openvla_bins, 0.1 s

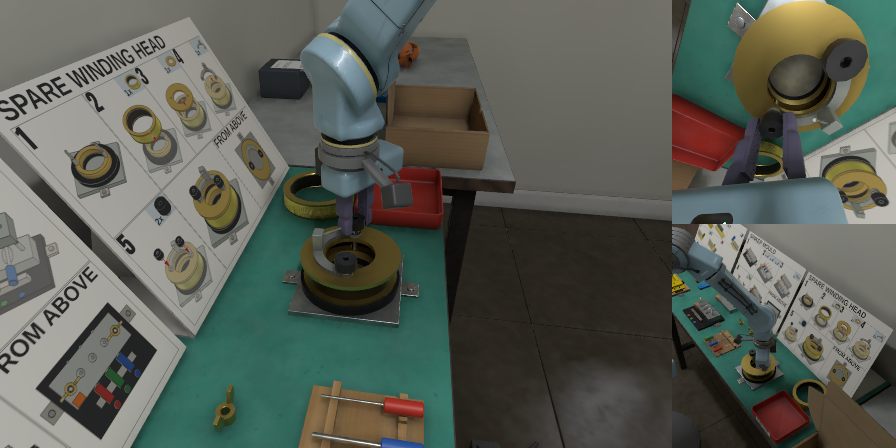R 16 -1 564, 1 83 56, -72 39 -57, 24. Camera 1171, -1 -83 -56

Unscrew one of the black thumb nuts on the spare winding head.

130 129 127 128 92 104 0
